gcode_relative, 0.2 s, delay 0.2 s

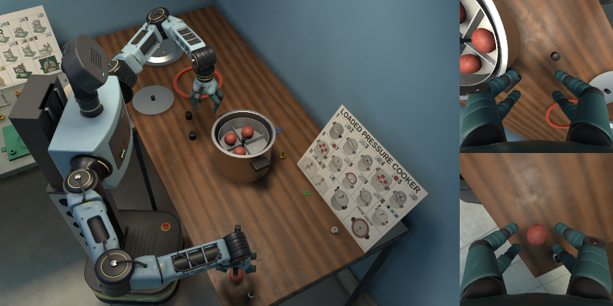R 501 -333 84, 0 21 -98, 100 -1 0, 53, tips 19 -34 131, 19 35 131, -19 34 131, -19 -34 131. L 372 236 206, 0 0 -100, -96 27 0, 53, tips 19 34 131, 19 -34 131, -19 -34 131, -19 35 131. Base. Camera 505 -843 1282, -3 62 -78, 100 4 0

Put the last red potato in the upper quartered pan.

T1 G91 G1 X-0.2 Y0.5 Z0.2
T2 G91 G1 X0.0 Y0.0 Z0.0 A0.0 B0.0 C0.0 S52.5
